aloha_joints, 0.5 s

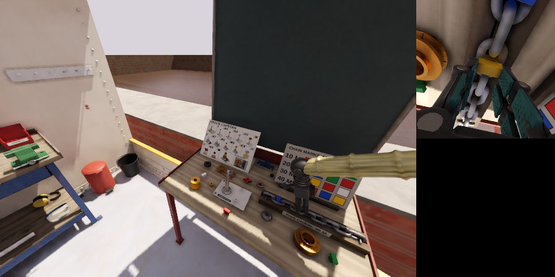R joints 122 42 35 113 -83 -69 -14, 658 -326 903, -9 -29 -95, 95 -31 1, 33. Torso joints 674. Base. Camera 138 21 1545, 83 21 -52, 25 -97 0
[2.132, 0.731, 0.605, 1.967, -1.454, -1.211, -0.241, 0.29, 0.674, 0.000, 0.000, 0.000]

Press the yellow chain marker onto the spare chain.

[2.104, 0.722, 0.591, 1.954, -1.472, -1.182, -0.235, 0.00, 0.673, 0.000, 0.000, 0.000]
